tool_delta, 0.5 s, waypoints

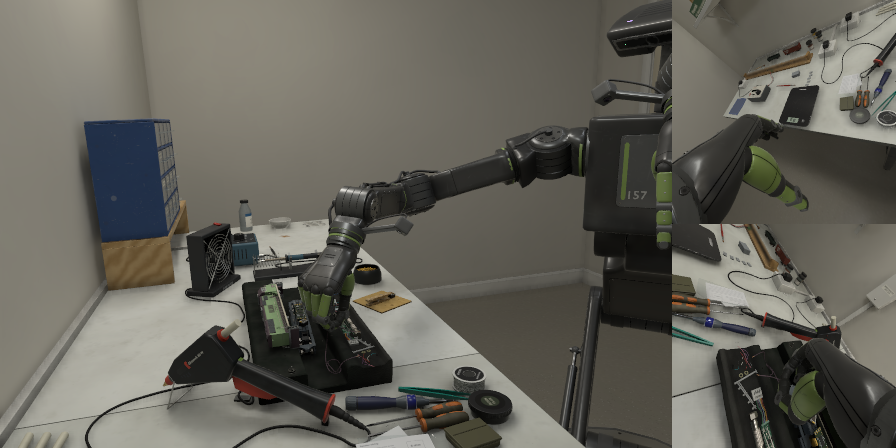R -19 344 744, -3 100 -5, -54 -6 -84, 0, tips 18 39 106, 19 50 107, 6 44 67, -10 40 59, -21 40 53. L 404 153 582, 0 100 0, 53 0 85, 96, tips 15 12 123, 21 -106 124, 4 -106 125, -13 -107 122, -28 -104 102. Camera 1167, -1 22 98, 100 5 0

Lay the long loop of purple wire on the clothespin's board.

R501500495t501503498i501497498m500500498r500502498l500501499 L500500500
